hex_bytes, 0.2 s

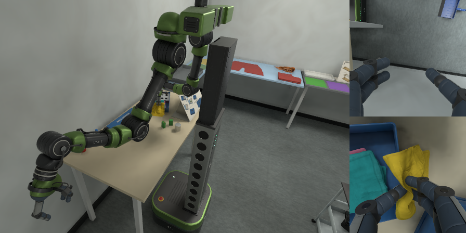R -99 923 1565, 0 98 -19, -3 -19 -98, 0, tips 0 -8 145, 12 5 147, -12 5 147. L -367 643 373, 0 100 0, -35 0 -94, 55, tips 0 37 146, 12 -36 147, -12 -35 147. Base. Camera 1014, 3 56 83, 100 -6 0

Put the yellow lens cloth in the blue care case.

7FD73A7E87C67FF7EDFFF8008008008008008008008008008008008008008008008F4800800800800800800800800800800800800
